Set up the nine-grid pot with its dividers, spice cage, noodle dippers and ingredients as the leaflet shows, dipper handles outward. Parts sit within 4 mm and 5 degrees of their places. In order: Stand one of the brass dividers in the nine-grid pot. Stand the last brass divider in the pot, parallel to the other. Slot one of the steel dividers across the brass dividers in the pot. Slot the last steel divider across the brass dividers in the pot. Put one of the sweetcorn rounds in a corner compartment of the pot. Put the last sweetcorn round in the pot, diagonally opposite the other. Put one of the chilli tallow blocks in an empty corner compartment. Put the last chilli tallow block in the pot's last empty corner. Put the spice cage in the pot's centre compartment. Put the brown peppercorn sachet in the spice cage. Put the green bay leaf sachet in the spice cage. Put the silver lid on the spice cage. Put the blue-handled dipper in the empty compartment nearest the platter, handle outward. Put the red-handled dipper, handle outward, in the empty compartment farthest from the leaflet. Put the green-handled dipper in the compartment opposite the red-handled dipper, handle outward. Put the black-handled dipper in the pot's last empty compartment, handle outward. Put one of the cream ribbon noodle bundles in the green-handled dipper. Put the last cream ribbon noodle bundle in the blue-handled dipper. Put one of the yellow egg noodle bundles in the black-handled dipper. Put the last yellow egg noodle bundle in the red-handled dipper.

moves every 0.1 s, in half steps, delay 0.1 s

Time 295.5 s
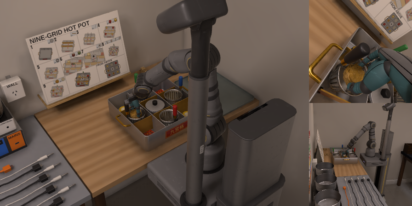C539 R471757553504600491457509590029t513511604i512568605m505537552e531659497

Rt500498500i500502500
hold
hold
hold
Rm500500501
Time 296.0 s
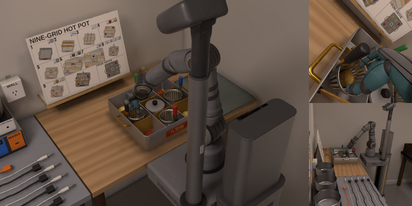C539 R471757553504600491457509590032t513509604i512570605m505537552e531659497

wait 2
R502476507
R507452518t500497500i500503500
R522442551502494501500t500493500i500506500m500499503
R536450585502488501500m500500505
R551470616503484500500m500500505
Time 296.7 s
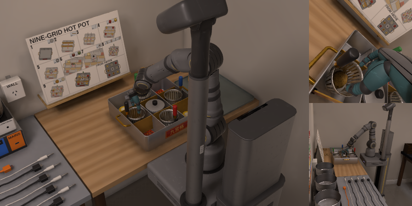C539 R472751557504600492456509589038t513505604i512574605m505537555e534659495

R557488630504484501500m500500505
R562500637504484501500m500500504
R567504638506482502500m500500503
R574506635506482502500m500500502
R579506632505482504500
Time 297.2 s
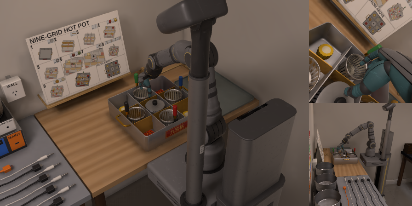C539 R484748583504600494446507584042t513502604i512576605m505537561e529661506

R585508626505482504500
R590508620505482504500
R596508615505482504500
R603506610505482504500
R609506604505482504500e529548582
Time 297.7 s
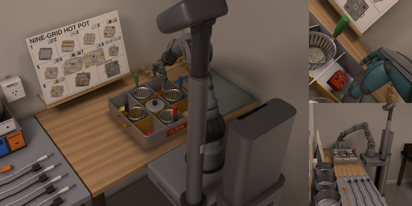C539 R501750607502600496436504577042t513502604i512576605m505537562e531668524

R614506598505482504500
R618506593505482504500
R621508588505482504500
R619518584505484504500
R611530576503484502500
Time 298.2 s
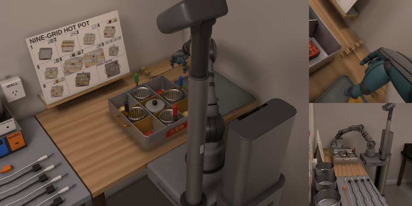C539 R524751627500600499427501568042t513502604i512576605m505537562e539680540

R584544558
R554550538
R527538518503498500500
hold
R503506502
